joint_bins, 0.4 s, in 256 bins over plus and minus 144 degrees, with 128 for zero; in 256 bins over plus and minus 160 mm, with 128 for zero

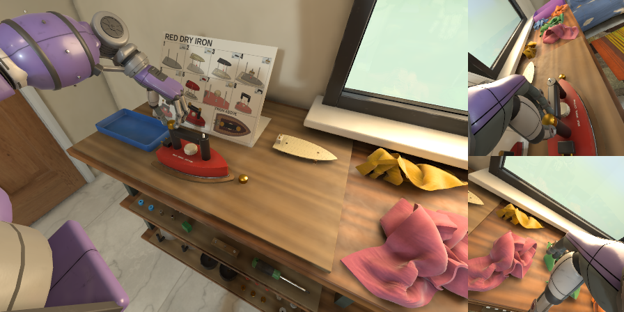R joints 99 60 -44 134 63 -100 60, 462 -202 218, 0 0 -100, 100 0 0, 96, tips 15 -12 123, 21 106 124, 4 106 125, -13 107 122. L joints 143 93 -108 85 122 -77 -67, 420 485 146, -1 1 -100, -57 82 1, 16, tips 15 -29 124, 24 -61 125, 6 -61 126, -10 -43 56. Torso joints 332. Base. Head 41 43. Camera 175 54 457, 55 48 -68, 65 -76 0

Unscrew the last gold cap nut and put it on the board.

128 128 128 128 128 128 128 255 128 128 128 128 128 128 128 128 128 128 128 128 127 137 131 147 101 141 179 4 128 129 129 128 128 128 128 128 128 128 128 128 129 128 128 128 128 128
